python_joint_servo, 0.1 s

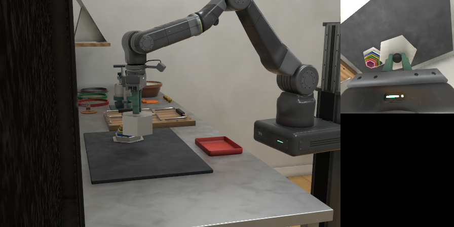R joints -3 53 54 0 73 34, 706 -31 157, 0 1 -100, 52 85 0, 23. Torso joints 472. Camera 1124 1252 429, -38 -90 -21, -92 39 0
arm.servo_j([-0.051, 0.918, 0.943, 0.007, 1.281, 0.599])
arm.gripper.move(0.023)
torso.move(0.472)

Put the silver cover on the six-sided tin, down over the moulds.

arm.servo_j([0.026, 0.909, 0.929, -0.003, 1.304, 0.490])
arm.gripper.move(0.017)
